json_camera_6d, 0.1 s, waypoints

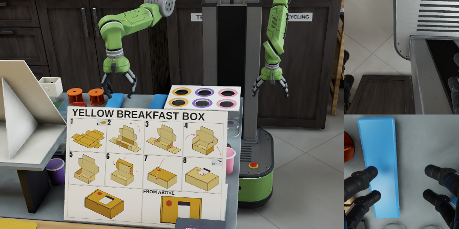R -194 -82 1698, 7 86 50, 99 0 -12, 58, tips 18 -37 147, 18 37 147, -18 37 147, -18 -37 147. L 454 -105 2101, 9 71 69, -98 -4 17, 126, tips 18 74 147, 18 -74 147, -18 -74 147, -18 74 147. Base. Camera 1604, -5 -87 -50
{"right": {"position": [-0.194, -0.082, 1.698], "rotation": [0.105, -0.504, 0.857, 0.992, -0.004, -0.124], "gripper": 0.058, "thumb": [0.018, -0.037, 0.147], "index": [0.018, 0.037, 0.147], "middle": [-0.018, 0.037, 0.147], "ring": [-0.018, -0.037, 0.147]}, "left": {"position": [0.454, -0.105, 2.101], "rotation": [-0.147, 0.699, -0.700, -0.985, -0.036, 0.170], "gripper": 0.126, "thumb": [0.018, 0.074, 0.147], "index": [0.018, -0.074, 0.147], "middle": [-0.018, -0.074, 0.147], "ring": [-0.018, 0.074, 0.147]}, "base": [0.000, 0.000, 0.000]}

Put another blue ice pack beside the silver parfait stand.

{"right": {"position": [-0.225, -0.069, 1.699], "rotation": [0.107, -0.497, 0.861, 0.993, 0.005, -0.120], "gripper": 0.058, "thumb": [0.018, -0.038, 0.147], "index": [0.018, 0.038, 0.147], "middle": [-0.018, 0.038, 0.147], "ring": [-0.018, -0.038, 0.147]}, "left": {"position": [0.455, -0.106, 2.101], "rotation": [-0.147, 0.699, -0.700, -0.985, -0.036, 0.170], "gripper": 0.126, "thumb": [0.018, 0.074, 0.147], "index": [0.018, -0.074, 0.147], "middle": [-0.018, -0.074, 0.147], "ring": [-0.018, 0.074, 0.147]}, "base": [0.000, 0.000, 0.000]}
